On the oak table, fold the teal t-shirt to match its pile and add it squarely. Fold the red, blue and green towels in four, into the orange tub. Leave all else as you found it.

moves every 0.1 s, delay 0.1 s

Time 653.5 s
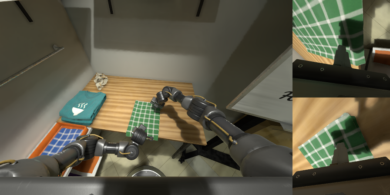C548 R518685386481594527585530456000e565600320 L486684332494584554441541430000e423633287 E500549

R499486493506511508510 L495487504503499495510
R499490488507513509500 L494491505503498494500
R499491485507514509506 L493493508504498493509
R498493482507514510500 L492494509504498493500
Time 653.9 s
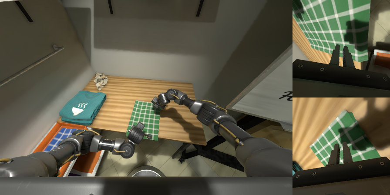C548 R517679382476589538573542447015e579605315 L484679334499582557446547431015e418629293 E500549

R498495480508514510505 L490496509504498493505
R497495480508514510500 L490496510505498493500
R498496480507514510506 L489497510505498493505
R498496481507514510500 L490496510505498493500
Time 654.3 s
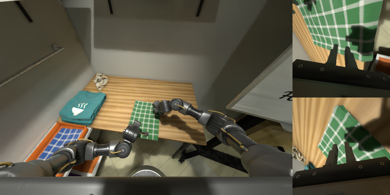C548 R517677375473581552555557439026e590613305 L480677338505579562453556432025e412634282 E500549

R498497482508514509505 L490497509505498492506
R497497483508514509500 L491496509506498492500
R498497483508514509506 L490497509506498491506
R497497481508513509500e506508487 L490497510505498491500
